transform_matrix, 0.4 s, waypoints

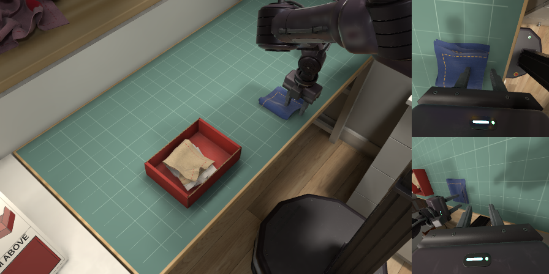R 366 -291 122, 0 53 -84, 0 -84 -53, 39. L 320 -82 20, 4 0 -100, -100 -1 -4, 46. Base. Camera -25 783 979, 39 -47 -79, -74 -67 3
right matrix: 1.000 0.003 0.001 0.366 0.002 -0.845 0.535 -0.291 0.003 -0.535 -0.845 0.122; gripper: 0.039
left matrix: 0.006 -0.999 0.040 0.320 -1.000 -0.006 -0.001 -0.082 0.001 -0.040 -0.999 0.020; gripper: 0.046
base: 0.000 0.000 0.000

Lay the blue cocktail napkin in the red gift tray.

right matrix: 1.000 0.003 0.001 0.366 0.002 -0.845 0.534 -0.290 0.002 -0.534 -0.845 0.122
left matrix: 0.006 -0.999 0.040 0.320 -1.000 -0.006 -0.001 -0.082 0.001 -0.040 -0.999 0.013
